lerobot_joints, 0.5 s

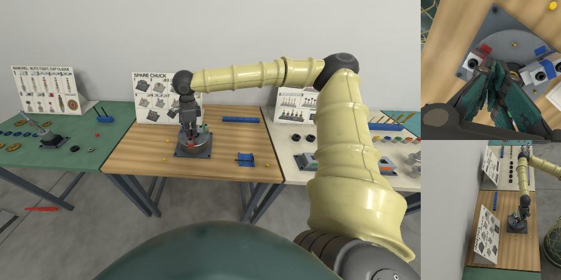R joints 110 39 79 117 -76 -84 -10, 625 -62 988, 1 0 -100, 100 -6 1, 3. Torso joints 575. Base. Head -15 45. Camera 129 -22 1426, 68 -18 -71, -26 -97 0
{"j1.pos": 109.5, "j2.pos": 38.6, "j3.pos": 78.7, "j4.pos": 117.3, "j5.pos": -76.3, "j6.pos": -84.0, "j7.pos": -9.9, "grip.pos": 3, "t1.pos": 575.1, "forward.pos": 0.0, "left.pos": 0.0, "turn_left.pos": 0.0, "pan.pos": -15.0, "tilt.pos": 45.0}

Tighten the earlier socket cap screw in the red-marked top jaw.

{"j1.pos": 112.6, "j2.pos": 38.0, "j3.pos": 75.0, "j4.pos": 117.2, "j5.pos": -74.7, "j6.pos": -81.6, "j7.pos": 35.7, "grip.pos": 11, "t1.pos": 575.4, "forward.pos": 0.1, "left.pos": 0.0, "turn_left.pos": 0.0, "pan.pos": -14.9, "tilt.pos": 44.9}
